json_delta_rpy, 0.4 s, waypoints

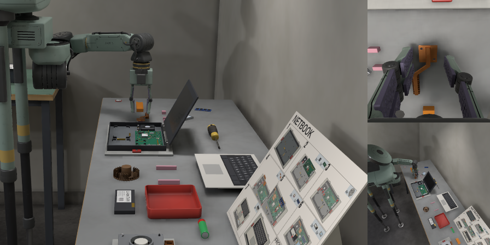R 534 170 56, 0 -1 -100, -100 1 0, 45. Base. Camera 486 -1881 592, 10 96 -28, 99 -9 4

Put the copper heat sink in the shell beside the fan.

{"arm": {"position": {"x": 0.6, "y": 0.7, "z": -29.8}, "rotation": {"roll": 0.0, "pitch": 0.0, "yaw": 0.6}, "grip": 0.35}, "base": {"forward": 0.1, "left": 0.1, "turn_left": 0.0}}
